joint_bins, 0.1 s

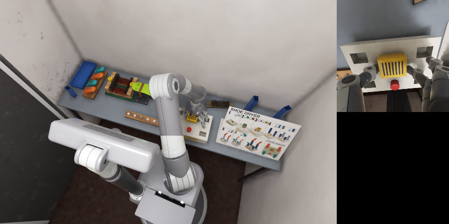R joints -39 46 -36 116 31 44 56, 504 66 104, -9 -3 -99, -4 -100 4, 66, tips 0 -45 175, 30 94 176, 0 44 178, -30 94 176. Torso joints 862. Base. Camera -91 -16 1368, 41 18 -90, 38 -92 -1

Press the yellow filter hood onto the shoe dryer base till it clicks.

128 128 128 128 128 128 128 116 128 126 128 128 128 128 128 129 128 128 128 128 128 128 128 128
